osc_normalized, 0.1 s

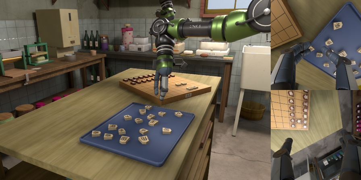R 745 -199 250, 26 0 -96, 96 -11 26, 126, tips 0 -75 146, 12 74 147, -12 74 147. L 488 226 73, 13 -4 -99, -67 73 -12, 26, tips 0 22 146, 12 -21 147, -12 -21 147. Base. Camera 81 911 349, 58 -75 -31, -79 -61 -1

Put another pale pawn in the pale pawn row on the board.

[0.000, 0.002, 0.000, 0.000, 0.000, 0.000, -1.00, 0.000, 0.000, 0.000, 0.000, 0.000, 0.000, 0.000, 0.000, 0.000, -0.017, 0.089, -0.046, -0.014, 0.022, 0.128, 0.59, 0.000, 0.000, 0.000, 0.000, 0.000, 0.000, 0.000, 0.000, 0.000, 0.000, 0.000, 0.000]
